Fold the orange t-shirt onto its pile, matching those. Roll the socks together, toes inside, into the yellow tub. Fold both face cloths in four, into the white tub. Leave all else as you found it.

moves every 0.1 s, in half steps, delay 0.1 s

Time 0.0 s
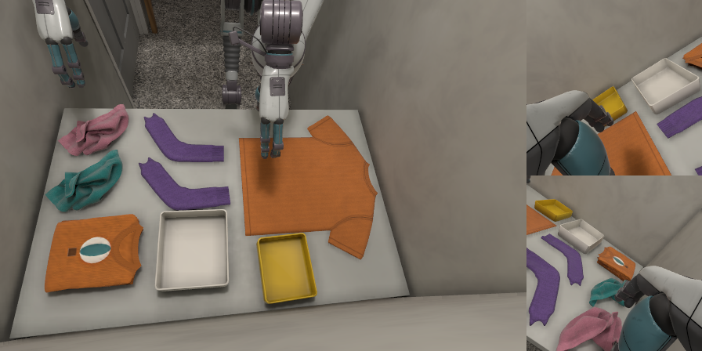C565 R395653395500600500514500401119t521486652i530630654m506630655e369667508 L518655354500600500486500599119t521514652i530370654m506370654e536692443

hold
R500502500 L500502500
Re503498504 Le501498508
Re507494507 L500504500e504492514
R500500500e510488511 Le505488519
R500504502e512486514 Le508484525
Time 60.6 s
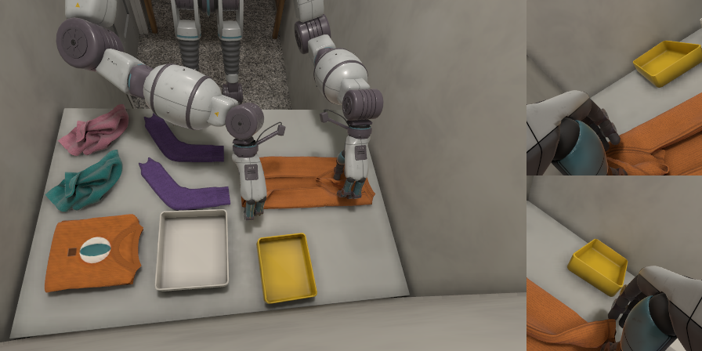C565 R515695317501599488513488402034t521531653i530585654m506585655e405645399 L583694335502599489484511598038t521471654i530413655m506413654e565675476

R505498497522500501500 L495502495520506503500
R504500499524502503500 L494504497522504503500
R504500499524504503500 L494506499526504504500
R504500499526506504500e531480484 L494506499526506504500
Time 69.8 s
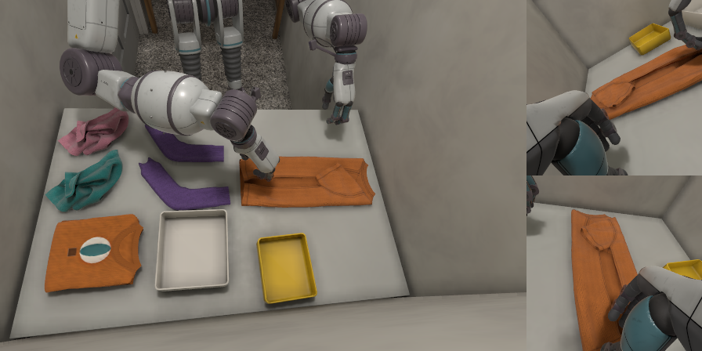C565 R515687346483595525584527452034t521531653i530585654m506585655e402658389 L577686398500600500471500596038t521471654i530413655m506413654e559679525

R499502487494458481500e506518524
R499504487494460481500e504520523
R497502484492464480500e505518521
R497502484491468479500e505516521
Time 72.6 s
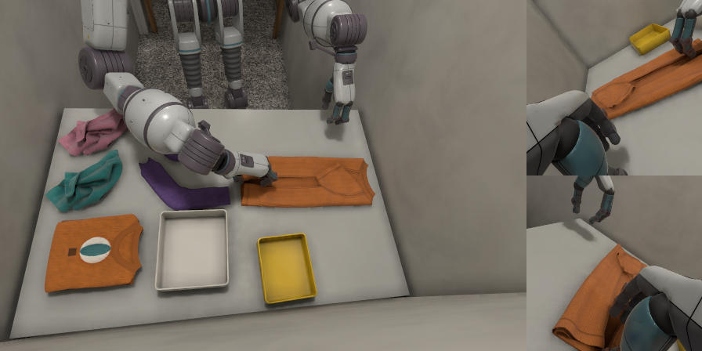C565 R515697336510599501599490510049t521523653i530593655m506593655e404669404 L577686398500600500471500596038t521471654i530413655m506413654e559679525

R500500500
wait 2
R499504497499500502500
R497508497500500504500
R495510496500500504500
R495510496499500504500
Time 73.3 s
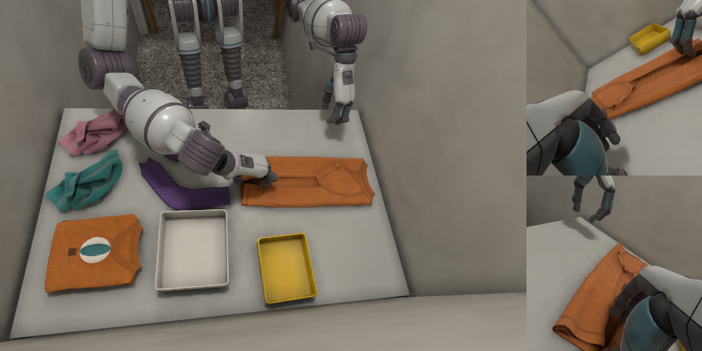C565 R514698336509600501599491510049t521523653i530593655m506593655e404668404 L577686398500600500471500596038t521471654i530413655m506413654e559679525

hold
hold
R500500500
hold
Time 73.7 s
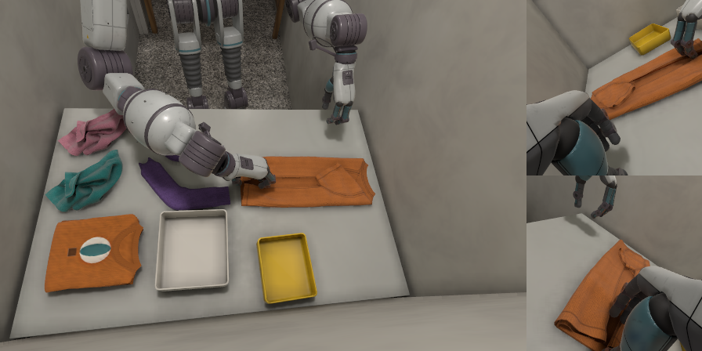C565 R514699336507600500599493510049t521523653i530593655m506593655e404668403 L577686398500600500471500596038t521471654i530413655m506413654e559679525

R500502500
R500506500
R500510500
R500514500
R500512500
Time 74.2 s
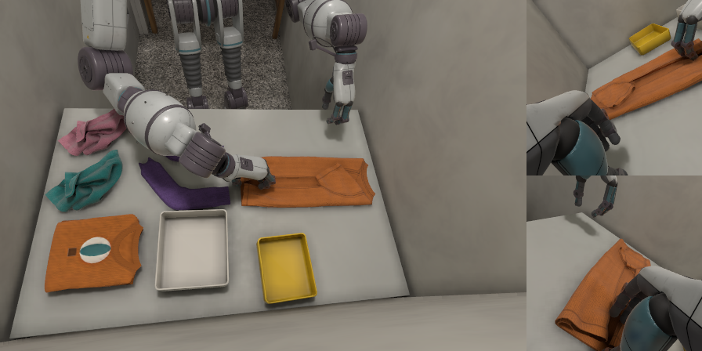C565 R514700336507600500599493510049t521523653i530593655m506593655e404668404 L577686398500600500471500596038t521471654i530413655m506413654e559679525

R500510500
hold
hold
hold
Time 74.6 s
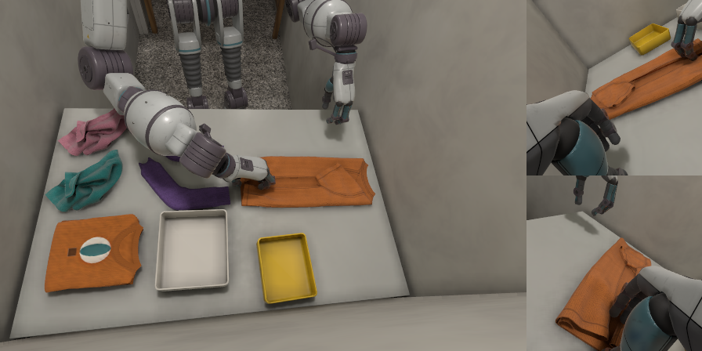C565 R514701335507600500599493510049t521523653i530593655m506593655e404668403 L577686398500600500471500596038t521471654i530413655m506413654e559679525

R502508501500500500500t500502500i500499500m500498499
R504508501t500505500i500495500m500495500
hold
R506508500i500495500m500495500
R506508500500500500500t500505500i500495500m500495500 L501500498
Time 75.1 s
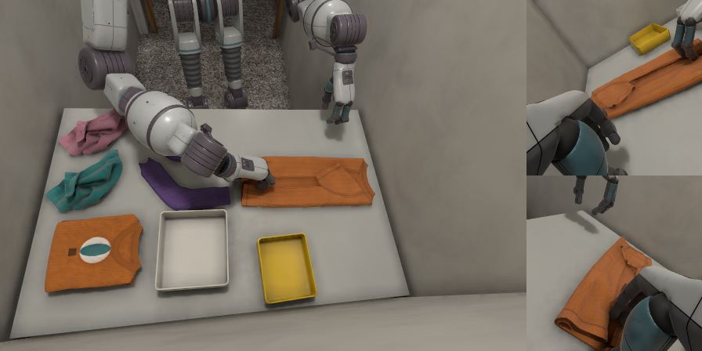C565 R514701336506600500599494510046t521523653i530590655m506590655e404668403 L577686398500600500471500596038t521471654i530413655m506413654e559679525

R506510500t500505500i500495500m500495500
R506510502t500505500i500495500m500495500
R506508502t500506500i500495500m500495500
R506510502t500506500i500495500m500495500
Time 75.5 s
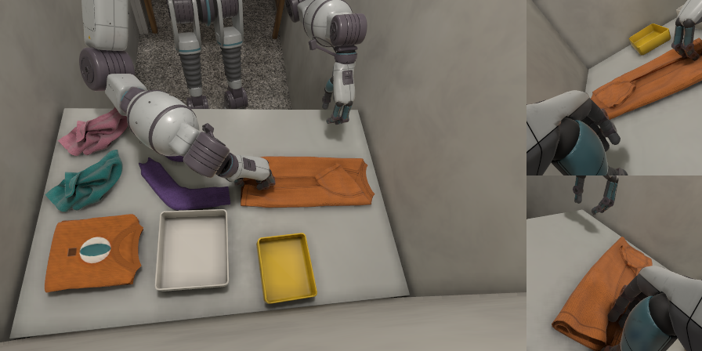C565 R515701335505600500599495510038t521526653i530584655m506585655e405668403 L577686398500600500471500596038t521471654i530413655m506413654e559679525

R506510500502500501500t501507500i500495500m500495500
R506510500t501507500i500495500m500495500
R506510500t501508499i500495500m500495500
R504510500t500508499i500495500m500495500
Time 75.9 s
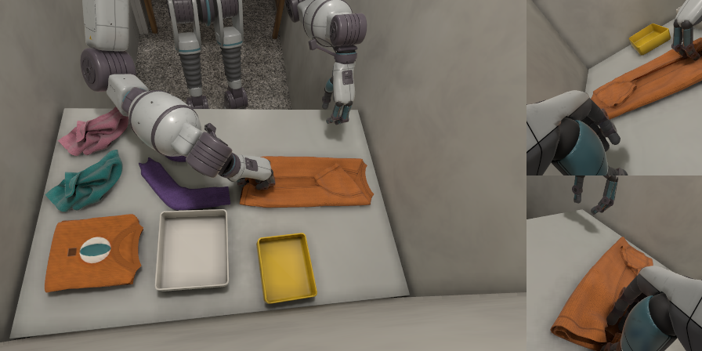C565 R516701336504600500599496510028t521529654i530578655m506578654e407668402 L577686398500600500471500596038t521471654i530413655m506413654e559679525

R504510501500500500500t500507499i500495500m500496500
R504508501t500506500i500494500m500496501
R504508500t500505500i500494500m500496501
Rt500505500i500494500m500496501
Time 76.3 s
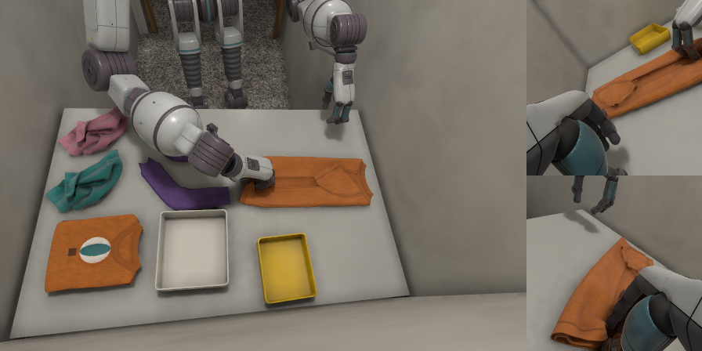C565 R517701336504600500599496510014t521537653i530570655m506572654e407668402 L577686398500600500471500596038t521471654i530413655m506413654e559679525

R503510499499500502500t500506500i500494500m500496501
Rt500506500i500494499m500496500
Rt500507500i500495499m500501501
R498510499t500508499m500503500
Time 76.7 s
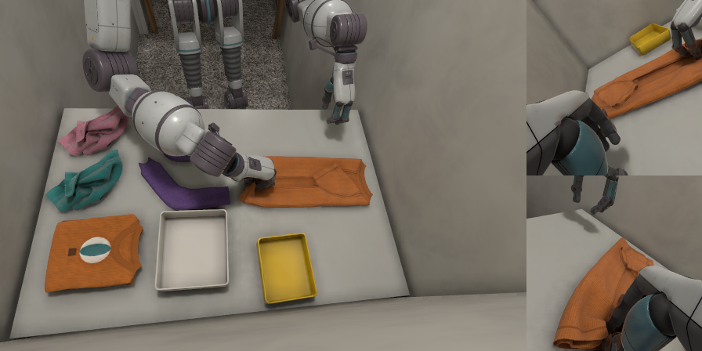C565 R518701336504600500599496510004t521541654i530564655m506567654e408668402 L577686398500600500471500596038t521471654i530413655m506413654e559679525

Rt500509497i500494498m500498499
Rt502519494i499487495m500493498
Rt503528490i498481492m500490497
Rt503529488i498480491m501491496
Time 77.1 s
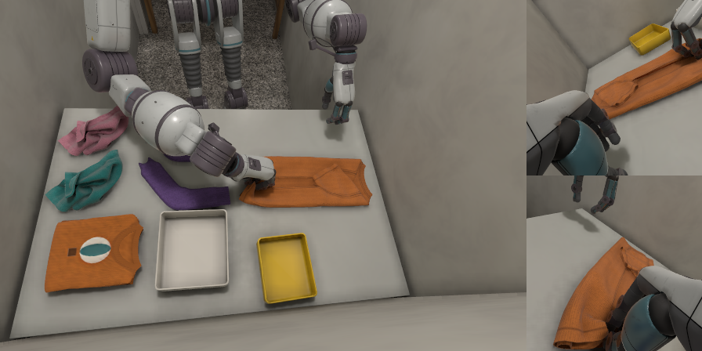C565 R518701336504600500599496510000t521544654i530563655m506566654e408668402 L577686398500600500471500596038t521471654i530413655m506413654e559679525

hold
Rt503528489i495483492m501493497
hold
hold
R500504500
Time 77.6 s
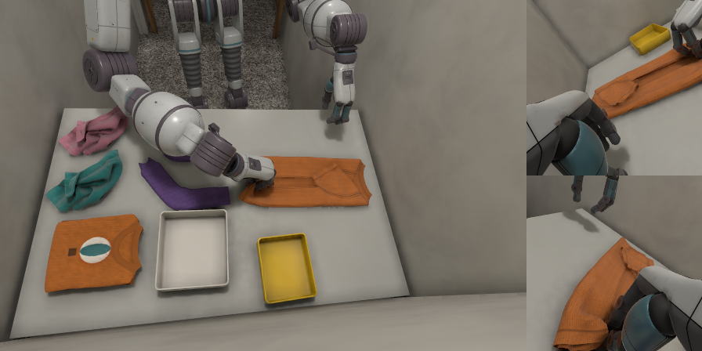C565 R518701336504600500599496510000t521545653i532560654m506563653e408668402 L577686398500600500471500596038t521471654i530413655m506413654e559679525

R502498501e508502503
R504492500
R508484501
R511476500
R510472502
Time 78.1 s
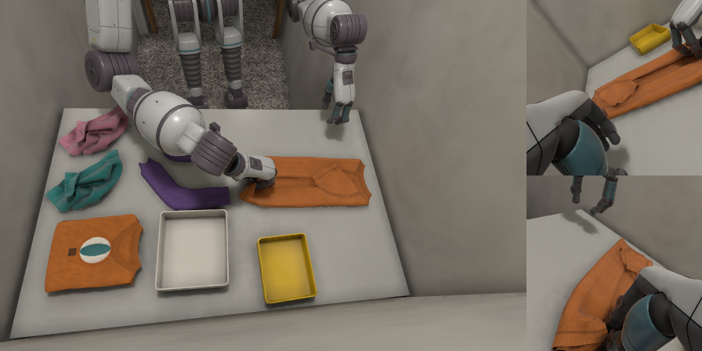C565 R519699336504600500599497510000t521546653i533560654m506563654e409668402 L577686398500600500471500596038t521471654i530413655m506413654e559679525

R510474502
R508478501
R508482501
R506486500
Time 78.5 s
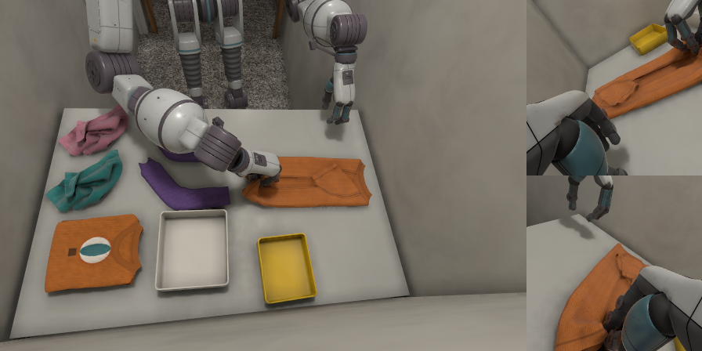C565 R521694336504600500599497510000t521546653i533560654m506563654e411667400 L577686398500600500471500596038t521471654i530413655m506413654e559679525

hold
R500498500
hold
hold
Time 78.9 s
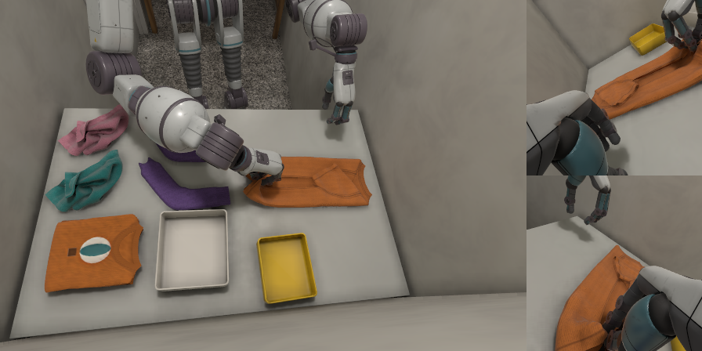C565 R521692336504600500599497510000t521546653i533560654m506563654e411667399 L577686398500600500471500596038t521471654i530413655m506413654e559679525

R506492500
R512482502
R518476502
R518476502
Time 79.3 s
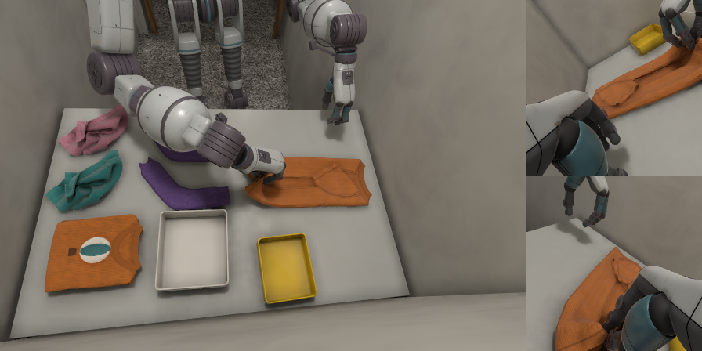C565 R523689336504600500599496510000t521546653i533560654m506563654e412666398 L577686398500600500471500596038t521471654i530413655m506413654e559679525

R523472502
R525468503
R530466505
R533464504
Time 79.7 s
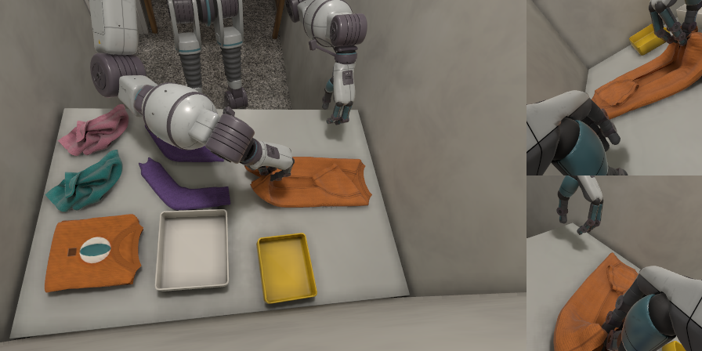C565 R527684337504600500599496510000t521546653i533560654m506563654e416665396 L577686398500600500471500596038t521471654i530413655m506413654e559679525

R539458504
R544456503
R548454507
R551452506
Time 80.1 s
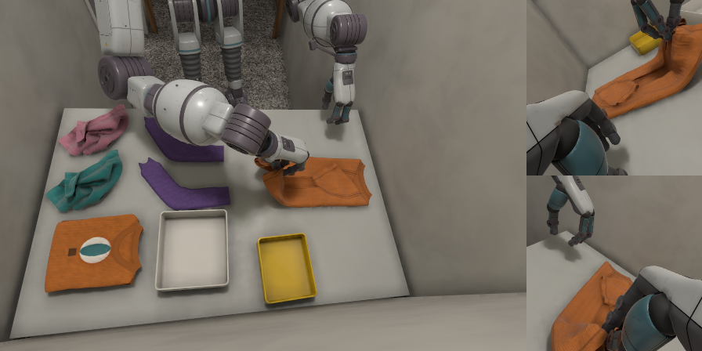C565 R536675338503600500599497510000t521546653i533560654m506563654e422662392 L577686398500600500471500596038t521471654i530413655m506413654e559679525

R556450506499500502500
R558448504e538460454
R560448505501500503500e530450447
R560456505501500503500e523442443
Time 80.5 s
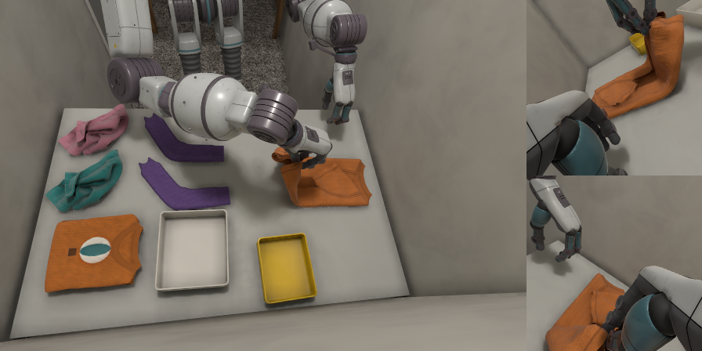C565 R546666339502600500599498510000t521546653i533560654m506563654e432657386 L577686398500600500471500596038t521471654i530413655m506413654e559679525

R559468507499500502500e523446449
R556478504499500502500e522450457
R554490505499500502500e533464474
R552496504499500504500
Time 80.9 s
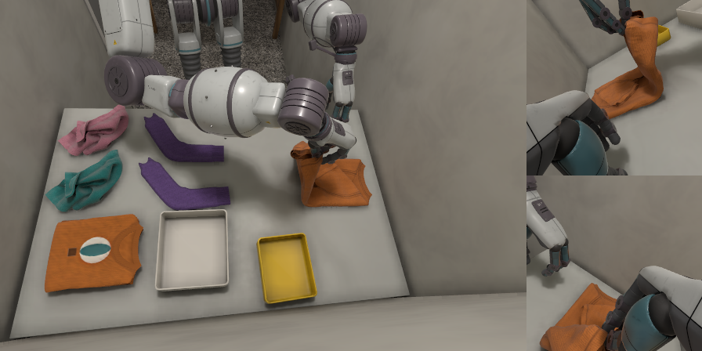C565 R558659340500600500599500510000t521546653i533560654m506563654e437646375 L577686398500600500471500596038t521471654i530413655m506413654e559679525

R547504507500500506500
R543504505
R537502503499500504500
R533506504499500504500
